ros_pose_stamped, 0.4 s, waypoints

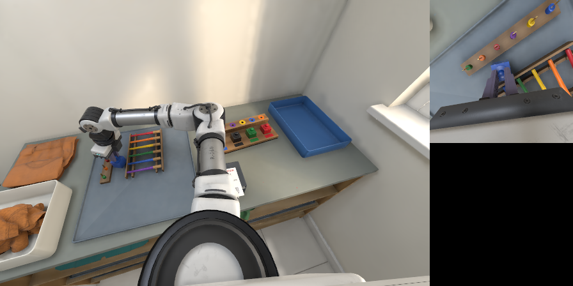R 663 386 886, 6 21 -98, 98 -21 1, 14. Base. Camera 243 -7 1460, 63 -5 -78, -7 -100 0
pose: {position: {x: 0.6632, y: 0.3860, z: 0.8861}, orientation: {x: -0.772, y: -0.626, z: -0.088, w: 0.063}}
gripper: {position: 0.0137}
base: {forward: 0.0000, left: 0.0000, turn_left: 0.000}

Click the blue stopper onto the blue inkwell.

pose: {position: {x: 0.6635, y: 0.3854, z: 0.8786}, orientation: {x: -0.773, y: -0.626, z: -0.083, w: 0.062}}
gripper: {position: 0.0000}
base: {forward: 0.0001, left: 0.0000, turn_left: 0.000}
